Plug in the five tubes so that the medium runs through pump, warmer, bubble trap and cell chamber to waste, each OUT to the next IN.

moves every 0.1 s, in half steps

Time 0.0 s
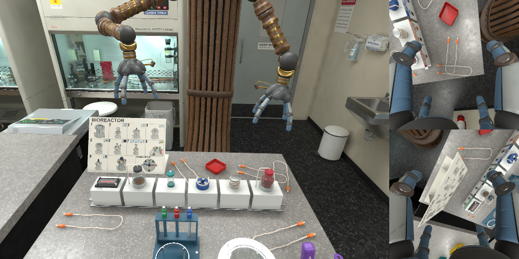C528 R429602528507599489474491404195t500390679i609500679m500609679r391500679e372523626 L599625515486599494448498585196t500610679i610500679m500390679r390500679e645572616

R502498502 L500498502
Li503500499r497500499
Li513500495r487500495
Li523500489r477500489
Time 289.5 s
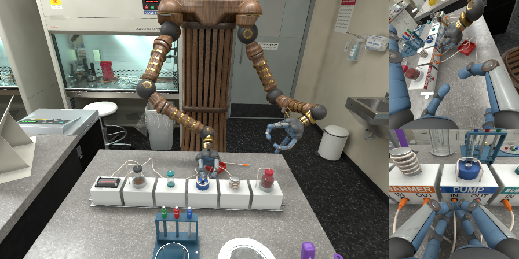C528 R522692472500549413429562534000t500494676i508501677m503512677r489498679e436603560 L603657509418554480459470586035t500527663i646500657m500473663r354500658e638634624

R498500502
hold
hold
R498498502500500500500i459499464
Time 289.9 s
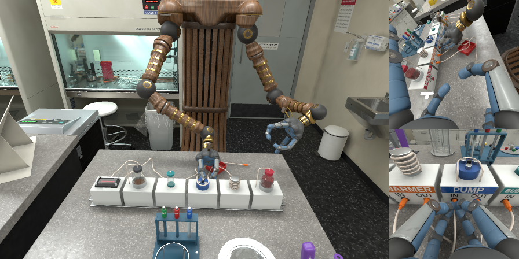C528 R522692472500549413429562534000t500493676i509501678m503512678r489498679e436603560 L603657509418554480459470586035t500527663i646500657m500473663r354500658e639634624

hold
hold
hold
R498502504t500524481i461499466m497461467r542502464 L490506507498504494500
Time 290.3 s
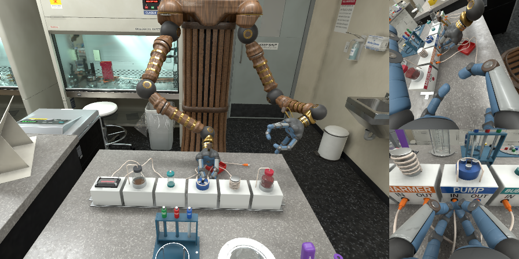C528 R522692472500549413429562534000t500493676i509501678m503512678r489498679e436603560 L603657509418554480459470586035t500527663i646500657m500473663r354500658e639634624

R498504506502500500500t500511490i477499481m497476481r526502479 L481514513495506486500
Rt500492500i502499496m497500496r500502495 L473518518493508480500
R500504504t500483503i515499501m497512501r487503500 L471520518490512475500
Rm497514503r486504501 L471520518490516471500
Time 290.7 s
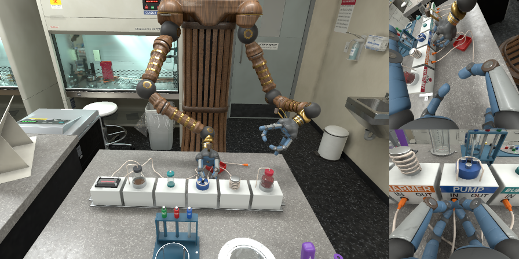C528 R522693473500549413429561535009t500486676i514500676m502514676r485498677e437603560 L598661512425564482462480590035t500527663i646500657m500473663r354500658e636636626

R498498506m497514504r487503502 L473520516490516469500
R497482516m499506502r495500501 L475520516490516469500
R498466528m500501500 L475520516490518469500e512492495
R498450540500504492500 L477518513492520468500
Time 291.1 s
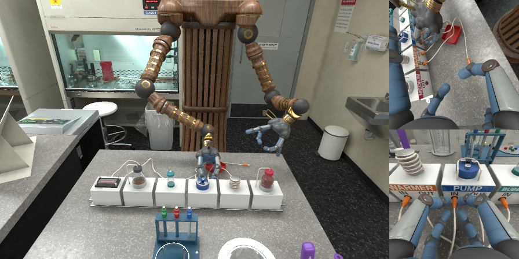C528 R522689476500549413429561535031t500476679i524500678m500526679r474500679e434602560 L593667515440579486471496596035t500527663i646500657m500473663r354500658e636636627

R497442548497510482500r501500500 L477518513494520470500
R495446548496514474500m500499500 L477520513494520470500
R495454542498516470500 L479520513496520470500
R494458536496518468500 L479520511498522470500
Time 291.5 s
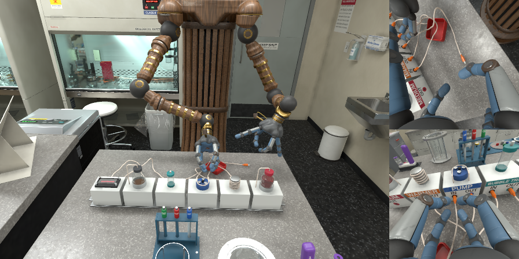C528 R521678486501549413445573540030t500476679i524500678m500525679r475500679e426604565 L589672518458590490487505599035t500527663i646500657m500473663r354500658e639634624

R494462534496518468500 L481522511498522470500
R494466534496518468500 L479524511498522472500
R492466533496518466500 L479526511500522472500
R492466533496516466500 L481530511500522472500e513478455
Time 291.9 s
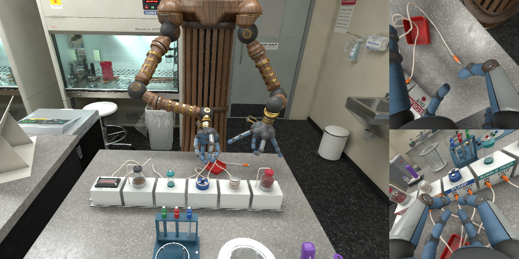C528 R520671492501547412467584544030t500476679i524500678m500525679r475500679e420611573 L586677520475597494503506600035t500527663i646500657m500473663r354500658e642630617

R492466533496516468500 L481532511502524472500
R494466532496516468500 L481538511504522474500
R494466532496516466500 L481546511504520476500
R492464535496516468500 L487556509501512486500
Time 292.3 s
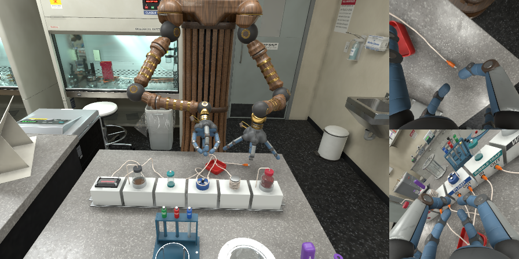C528 R519662500502545410499590545030t500476679i524500678m500525679r475500679e416617583 L582687522498600500523501597035t500527663i646500657m500473663r354500658e643626608

R492464537496516470500 L490560507500504496500
R494466534498514474500 L496548504
R494468530499510478500 L498532502
R496472526497508484500e494516528 L500516502
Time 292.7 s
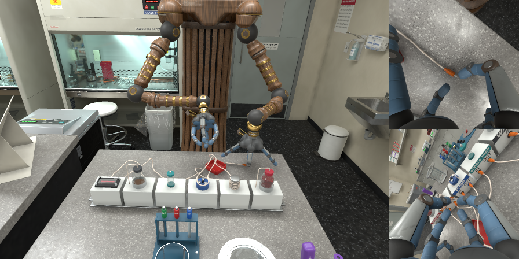C528 R517656506502544410520588543030t500476679i524500678m500525679r475500679e414621591 L581697522500600500525500597035t500527663i646500657m500473663r354500658e640628609

R495478520497506488500
R497486512
R498496506 L498498502
hold
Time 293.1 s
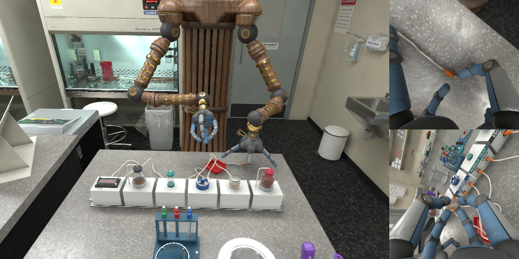C528 R517652510502542409527587541030t500476679i524500678m500525679r475500679e413623594 L581699522500600500525500597035t500527663i646500657m500473663r354500658e640629609

hold
hold
hold
L498508502500496498500t500495500m500505500
L498516502500494498500
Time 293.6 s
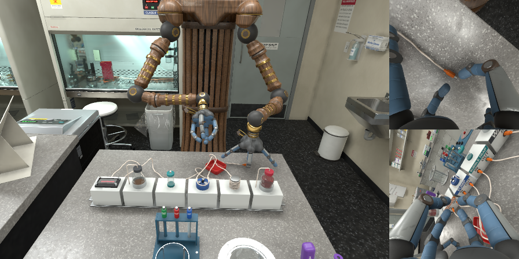C528 R517652510502542409527587541030t500476679i524500678m500525679r475500679e413623594 L581700522500600500524500597033t500526663i646500657m500473663r354500658e640629609

L498518502500492500500t500495500m500505500
L500516500500492500500t500495500m500505500
L500512500t500495500m500505500
L498506502500498500500t500495500m500505500e500498494
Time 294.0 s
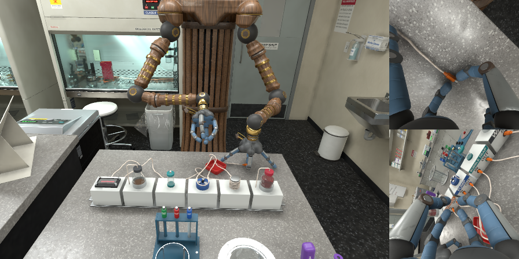C528 R517652510502542409527587541030t500476679i524500678m500525679r475500679e413623594 L581703522500600500519500598022t500520663i646500657m500479663r354500658e638630610

Lt500495500m500506500e502498494
Lt500495500m500506500
Lt500495500m500506500
Lt500499499m500501499
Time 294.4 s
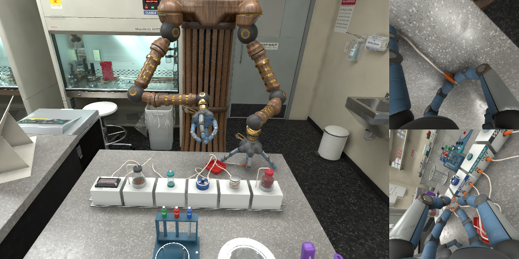C528 R517652510502542409527587541030t500476679i524500678m500525679r475500679e413623594 L581704522500600500518500598009t500514664i646500657m500485664r354500658e638630610

Lt500497497i497500503m500506495r502500502
Lt500494494i493500506m500511491r507500506
Lt500491493i493500506m500514489
L500496502i492500506r508500506
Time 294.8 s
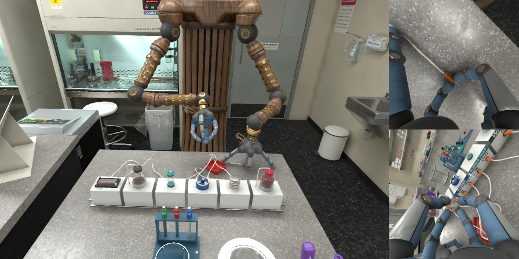C528 R517652510502542409527587541030t500476679i524500678m500525679r475500679e413623594 L581704522500600500518500598007t500513662i641500662m500487662r359500662e638630610

L500478502i492500506r508500506
L498458502498500500500i492500506r508500506
L498442500498504506500i492500505r508500505
L498436498499510514500i492500505r508500505
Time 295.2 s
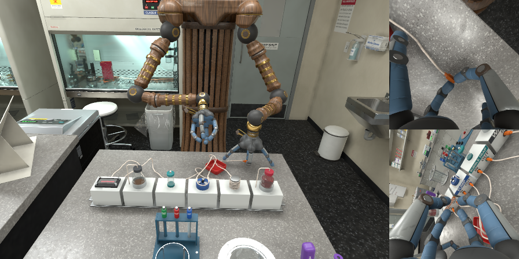C528 R517652510502542409527587541030t500476679i524500678m500525679r475500679e413623594 L581696522498600499520501598007t500513662i632500668m500487662r368500669e640629610

L498442498497514522500i492500505r508500505
L498454498496518526500i492500505r508500505
L498460498494520528500i491500505r507500504e523490517
L496466498494520530500
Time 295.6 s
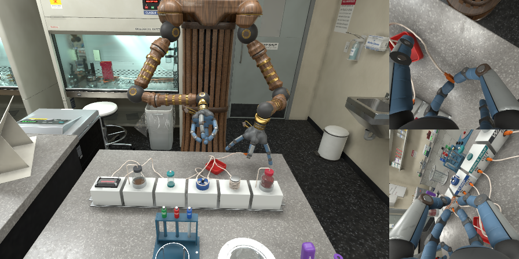C528 R517652510502542409527587541030t500476679i524500678m500525679r475500679e413623594 L580685521480598498532509594007t500513662i623500674m500487662r378500675e645627614

L496468496492520531500
L496470494492520531500i496500502r502500500
L496472496490520531500
L496474496488518531500i497500501r502500501
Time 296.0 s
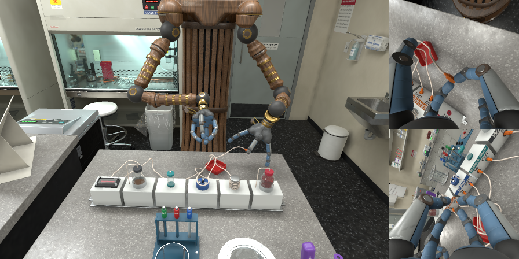C528 R517652510502542409527587541030t500476679i524500678m500525679r475500679e413623594 L578678520457590497543524587007t500513662i617500677m500487662r382500676e647627619

L496474494488518529500r503500501
L494474494488518529500
L492476497486516529500
L492476495484514529500
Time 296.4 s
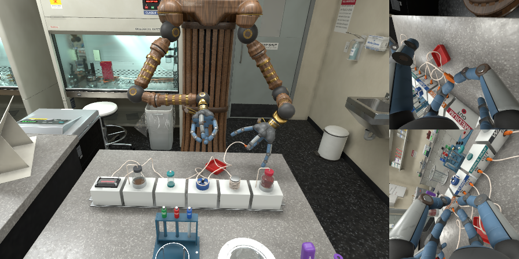C528 R517652510502542409527587541030t500476679i524500678m500525679r475500679e413623594 L577672518438578495546542578007t500513662i616500677m500487662r385500677e646629623

L492478495484514529500
L494478494482514529500
L492478495482514529500
R500498502 L490478495482512529500
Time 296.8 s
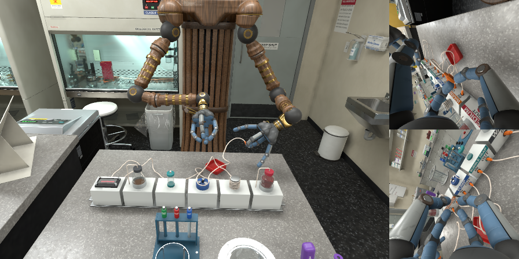C528 R517652510502542409527587541030t500476679i524500678m500525679r475500679e413623594 L575667517421561494543562566007t500513662i616500677m500487662r385500677e642632625

R512494505500496496500 L490480495480512529500
R529490510500492492500 L492478493480510529500
R539488514499488486500 L488478493480508527500e483508491
R547486515497482482500 L488478493480508527500
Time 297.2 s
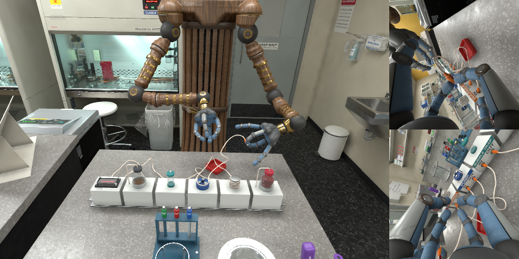C528 R523650511509542410530585543030t500476679i524500678m500525679r475500679e414623593 L572662515409542493532579551007t500513662i616500677m500487662r385500677e638634624

R547486517497478480500 L488478493478506529500
R547486515499476478500 L485478491478506529500
R545486513499476476500 L485478491478506527500
R545486513501476476500e478488503 L485476489478504527500
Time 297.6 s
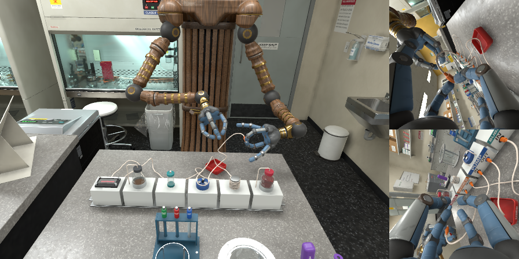C528 R535647514530537412536581547030t500476679i524500678m500525679r475500679e411621593 L569657512402520493516592535007t500513662i616500677m500487662r385500677e632637622

R545486515501474478500 L483476489478500527500
R545486515501474478500 L483474489480500527500
R545486513501478480500 L481476489481500523500
R543486513501480482500 L483478491483500519500
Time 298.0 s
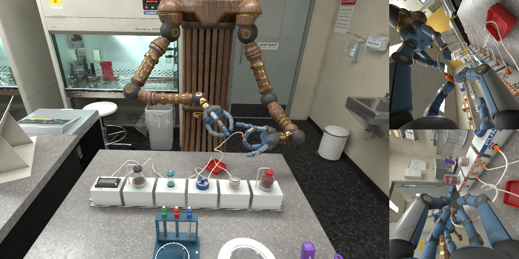C528 R546644517551532420540574554030t500476679i524500678m500525679r475500679e408619593 L566651509400499492497598520007t500513662i616500677m500487662r385500677e627638618

R541488511501482486500 L488480493489500515500
R539490510501486490500 L490484495493498510500
R536496500 L494490498
R533504488500498498500
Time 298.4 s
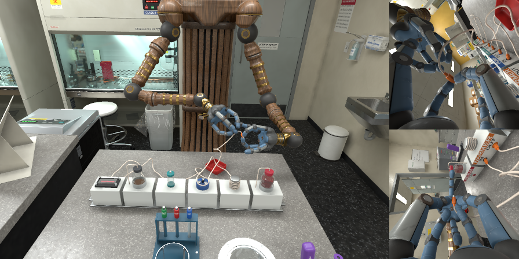C528 R555643519560528425540570559030t500476679i524500678m500525679r475500679e411619590 L564647507401490492489599513007t500513662i616500677m500487662r385500677e625638616

R531510482
R527508484
R519506489 L498498502
R512504493
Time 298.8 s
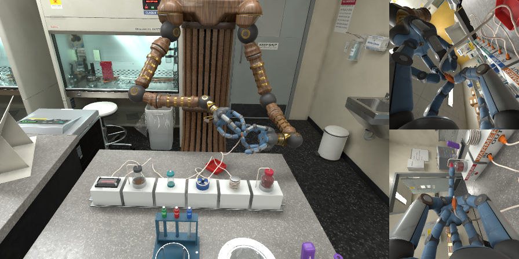C528 R562645515561528426540570559030t500476679i524500678m500525679r475500679e417621588 L564647507401490492489599513006t500513662i616500677m501487662r385500677e625638616

R504500498
hold
hold
R500502502495504486500t500502500i499500500m500498500r502500500e511538547
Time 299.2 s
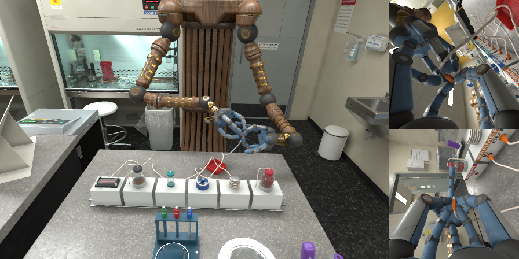C528 R562645514561528426540570559030t500476679i524500678m500525679r475500679e418621587 L564647507401490492489599513006t500513662i616500677m501487662r385500677e625638616

R504504502491506477500t500505500i496500500m500495500r504500500
R504504506491506479500m500495500r505500500
R502502504495504484500t500505500i496500500m500495500r505500500
R500502502498502492500t500505500i495500500m500495500r505500500
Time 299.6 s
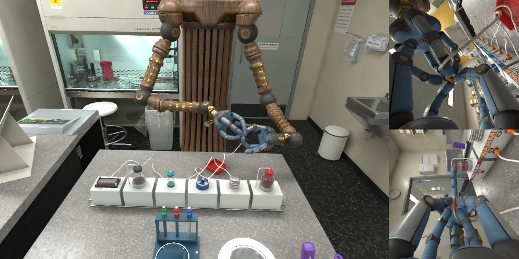C528 R564646515561516422551567554021t500480679i521500679m500520679r479500679e422632602 L564647507401490492489599513006t500513662i616500677m501487662r385500677e625639616

Rt500505500m500495500r505500500
Rt500505500i495500500m500494500r505500500
Rt500505500i495500500m500494500r505500500
Rt500500499i495500500m500494500r505500500
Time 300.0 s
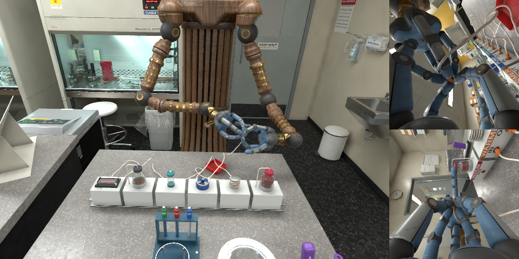C528 R564646514561514422553566553010t500486680i516500679m500515680r485500679e422632603 L564647507401490492489599513006t500513662i616500677m501487662r385500677e625639616

Rt500499499i499500500m500499499r506500500
R498498502t500504498i497500498m500495497r503500498
Rt500509497i491501495m500489494r508500495
Rt500512495i485501492m499484491r513500491
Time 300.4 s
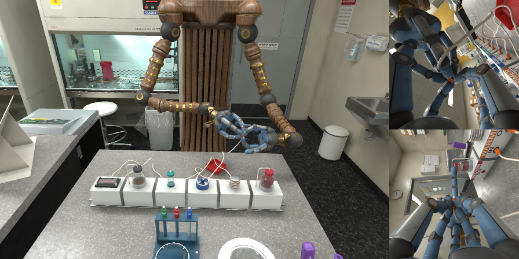C528 R563646514561514422553566553008t500486679i515500679m501514680r487500679e422632603 L564647507401490492489599513006t500513662i616500677m501487662r385500677e625639616

Rt500512494i484500491m499482490r515500491
Rt500512493i483500490m500481489r516500490 Lt500493495m499510493
Rt500513492m500480488r517500489 Lt500497498m500504497
Ri483500489 Lt500501500m500499500
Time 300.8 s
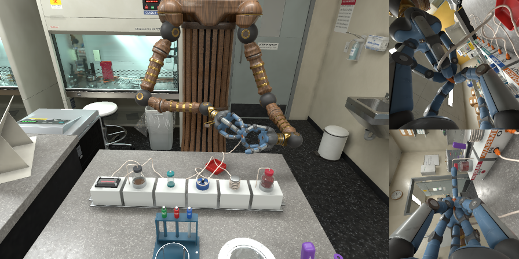C528 R563646514561514422553566553006t500488679i514500679m501513679r488500679e422632603 L564647507401490492489599513007t500513662i616500677m501487662r385500677e625639616

hold
Lt500502500m500499500
Lt500502500m500498500
Lt500506500i504500498m500495500r496500498
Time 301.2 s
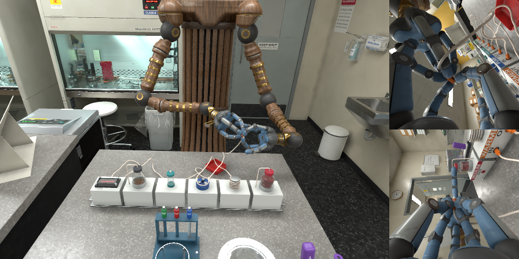C528 R564646514561514422553566553006t500488679i513500678m501513679r488500678e422632603 L564647507401490492489599513011t500515662i616500677m501485662r385500677e625639616

Lt500513500i516500492m499487500r485500492
Li517500491m499488500r483500491
Lt500507501i517500490m499492501r479500487
Li514500490r483500488
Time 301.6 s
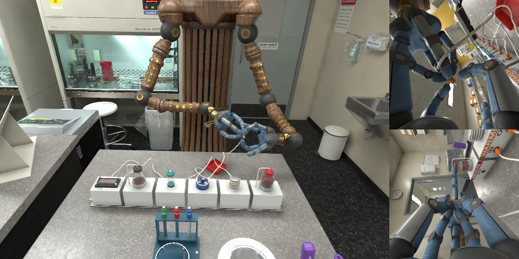C528 R564646515561514422553566553006t500488679i513500678m501513679r488500678e422632603 L564647507401490492489599513035t500528662i632500668m500473662r367500668e625639616

Li512500491m500500501r488500491
L500498502i509500493r493500494
L522500505e518490493
L549504507e528486492
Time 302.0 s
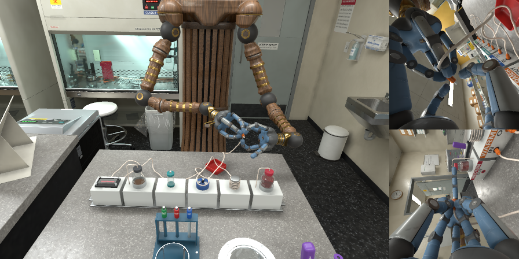C528 R564646514561514422553566553006t500488679i513500678m501513679r488500678e422632603 L564647507401490492489599513036t500528663i644500660m500473663r356500659e627638616

L569506508504500500500i502500498r499500499e532484492
L571504508508500500500e532484494
L552502505520498497500
R498500502 L528500504530498496500
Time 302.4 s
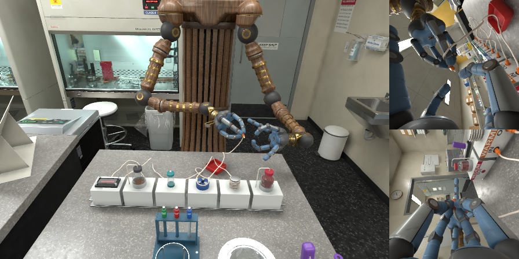C528 R564646514561515422553566553006t500488679i513500678m501513679r488500678e422632603 L580649508401492490490597521036t500528663i646500657m500473663r355500658e632635617

R502508496498502504500 L514498505534498496500
R509518489497504512500 L514498503536496496500
R515528485493504520500 L514500503536496496500
R519532483492506527500 L512500503534496496500e519494511
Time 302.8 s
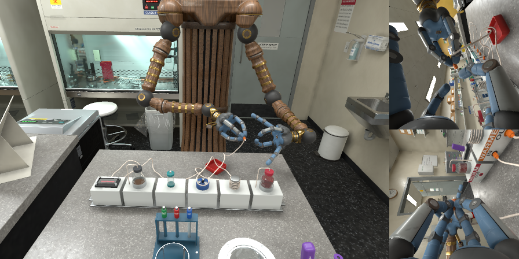C528 R566650512558517420548572550006t500488679i513500678m501513679r488500678e426632600 L584649509401498486491588547036t500528663i646500657m500473663r355500658e634635620

R519534483492506531500 L512498503534496496500
R519532483494506532500 L512498505534494496500
R517530483494506534500 L510498503534492498500
R515528485494506534500 L508496503534494498500
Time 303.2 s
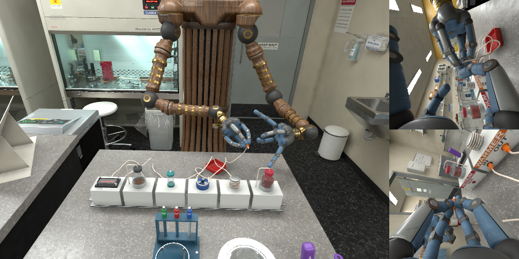C528 R570658507549526417530585544006t500488679i513500678m501513679r488500678e435631591 L587650509402504481490572568036t500528663i646500657m500473663r355500658e637635624

R515528485494504534500e546492467 L510498503534494498500e517492509
R515528485496504534500 L512498503534492500500e517492511
R515526487496504534500 L510498503534490500500e513494511
R513524487496502536500 L508498503534490500500
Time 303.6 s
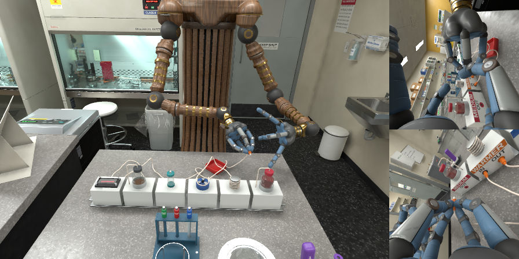C528 R574665503538534414508591540006t500488679i513500678m501513679r488500678e445629584 L590650509403511477486551585036t500528663i646500657m500473663r355500658e640634628

R513524485498502536500 L508498503534490500500
R513524485500502534500 L508498503534490500500
R515524487500500534500 L508498503534490500500
R515524485500500536500 L508498503532490500500
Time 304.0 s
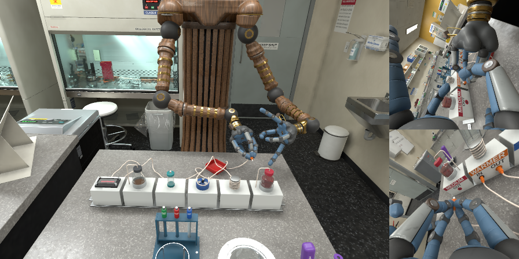C528 R576670500528541413486591539006t500488679i513500678m501513679r488500678e456624576 L592650509405516474479530593036t500528663i646500657m500473663r355500658e641633631

R513524485502500536500 L508498501532488500500e519492509
R513524483502500534500 L508498501532486502500e519490511
R513526481504498534500 L508498503532486502500
R515526479504498536500 L506498504532488502500
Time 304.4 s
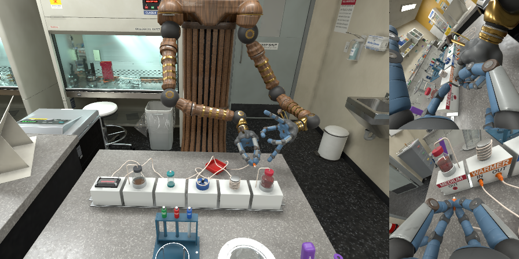C528 R580678495515549414459582539006t500488679i513500678m501513679r488500678e469619569 L594651509408523469468502595036t500528663i646500657m500473663r355500658e644632634

R515528477506496536500 L506498504532486502500
R514530473506496534500 L508498503532486504500
R512530469506496532500 L508498503532486504500
R512532465508496530500 L506498502530484502500
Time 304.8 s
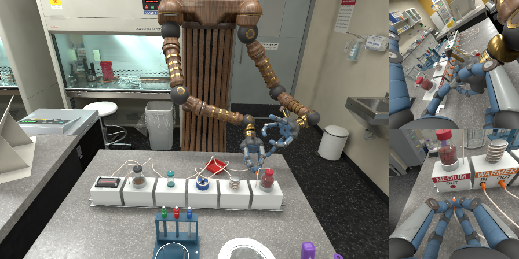C528 R583685489503554416437567541006t500488679i513500678m501513679r488500678e484612566 L597651509411529466459477588036t500528663i646500657m500473663r355500658e646631637

R509530457507498522500 L506496502530484502500e517490509
R505528456505498510500 L506498504530484504500
R502520462 L506498504528484504500
R496514472500500500500 L504498504524486504500
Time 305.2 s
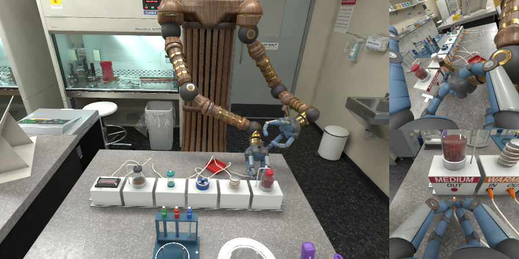C528 R585691480498557418430558542006t500488679i513500678m501513679r488500678e495608565 L598651509414534463450459576036t500528663i646500657m500473663r355500658e649629639

R495504484 L502496502518488503500
L502498502514490501500
L502498504508494501500
hold
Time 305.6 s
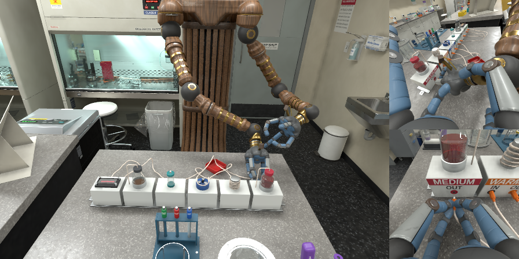C528 R585693477498557418430558542006t500488679i513500678m501513679r488500678e496608566 L600651508417538460445447565036t500528663i646500657m500473663r355500658e650629641

L496498502500500500500
hold
R498498502 L498498502
R498500498492500500500
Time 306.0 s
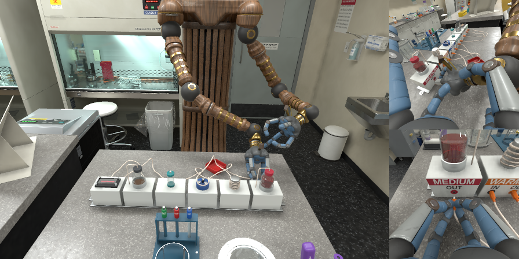C528 R585693477498557418430558542006t500488679i513500678m501513679r488500678e496608566 L600651508416538460445447565036t500528663i646500657m500473663r355500658e650629641

R500500492486500499500
R500500492486500499500
R500498494488500501500
R498498494492500500500
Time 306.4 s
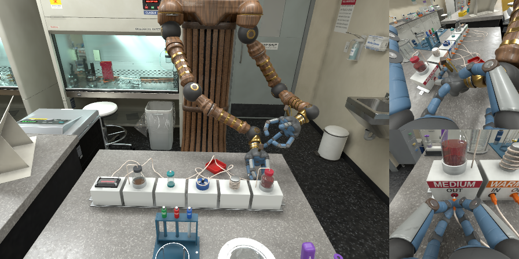C528 R585693475498550413430562537006t500488679i513500678m501513679r488500678e500609568 L600651508416538460445447565036t500528663i646500657m500473663r355500658e650629641

R496498492
R495498490
R497496490
R495494490
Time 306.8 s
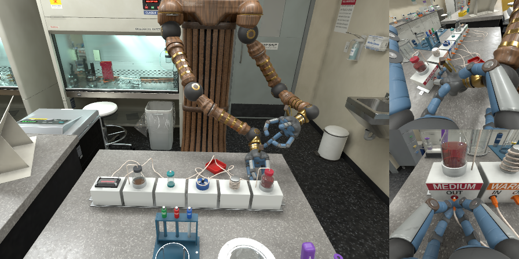C528 R585693473498548412430562535006t500488679i513500678m500513679r488500678e501608568 L600651509416538460445447565036t500528663i646500657m500473663r355500658e650629641

R496496492
hold
hold
R495496488
